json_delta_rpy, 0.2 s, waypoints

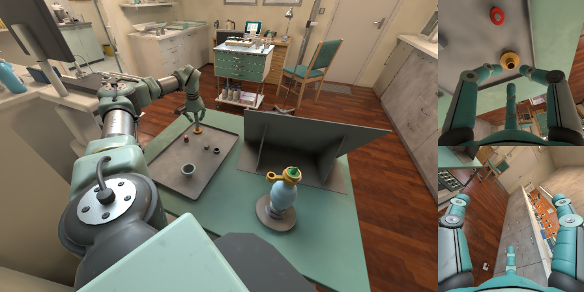R 294 -500 235, 90 43 -7, 42 -83 37, 142, tips 0 -82 147, 71 41 147, -71 41 147. L 442 676 79, 13 16 -98, -57 82 6, 35, tips 0 25 146, 22 -13 147, -23 -13 146. Base. Head 50 42. Camera 76 64 547, 48 57 -67, 77 -64 0

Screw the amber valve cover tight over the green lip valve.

{"right": {"position": {"x": 0.8, "y": 0.2, "z": -0.2}, "rotation": {"roll": 0.1, "pitch": 0.0, "yaw": 0.0}}, "left": {"position": {"x": 5.7, "y": 5.7, "z": -25.0}, "rotation": {"roll": -7.7, "pitch": 6.5, "yaw": -0.4}, "thumb": {"thumb_x": 0.0, "thumb_y": 0.1, "thumb_z": 0.0}, "index": {"index_x": 0.4, "index_y": 0.2, "index_z": 0.0}, "middle": {"middle_x": -0.3, "middle_y": -0.6, "middle_z": 0.0}}, "head": {"pan": -0.1, "tilt": 0.0}}
